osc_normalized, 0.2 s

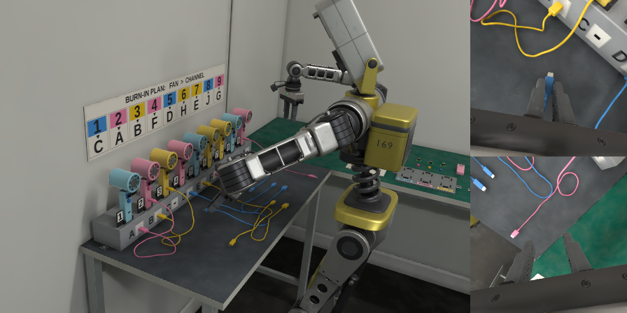R 405 -359 233, -1 1 -100, 83 -55 -1, 42. L 420 239 64, 51 35 -79, 56 -83 0, 11. Base. Camera -254 1376 808, 43 -82 -39, -87 -49 6

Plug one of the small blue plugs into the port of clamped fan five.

[0.000, 0.000, 0.000, 0.000, 0.000, 0.000, 0.23, 0.125, -0.243, 0.114, 0.002, 0.000, -0.211, 1.00, 0.000, 0.000, 0.000]
